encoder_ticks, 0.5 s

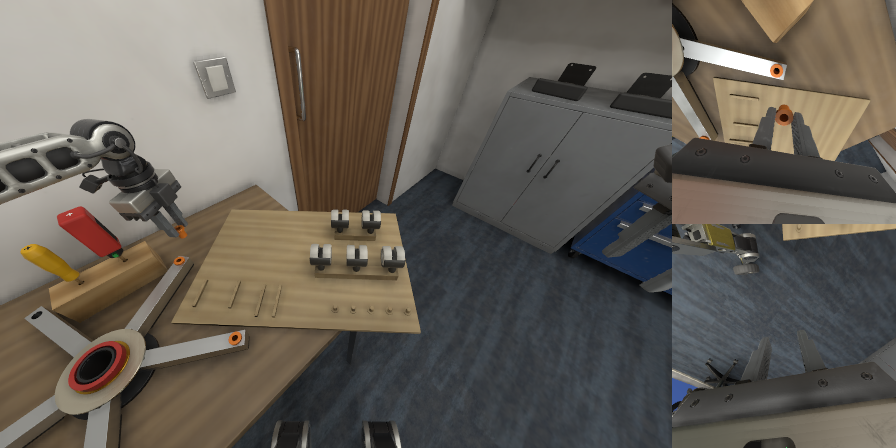R joints 102 93 -77 131 -74 109 -56, 271 -359 302, 0 0 -100, 99 11 0, 37. L joints 80 62 -86 84 -90 84 105, 476 371 147, -1 -7 -100, 99 -12 0, 24. Torso joints 432. Base. Head 0 46. Camera 121 0 526, 69 0 -72, 0 -100 0
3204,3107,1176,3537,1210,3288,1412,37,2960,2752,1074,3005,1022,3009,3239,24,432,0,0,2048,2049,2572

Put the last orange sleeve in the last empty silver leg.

3204,3107,1176,3537,1210,3288,1412,37,2936,2969,1095,3192,1058,3001,3218,0,432,0,0,2048,2049,2572
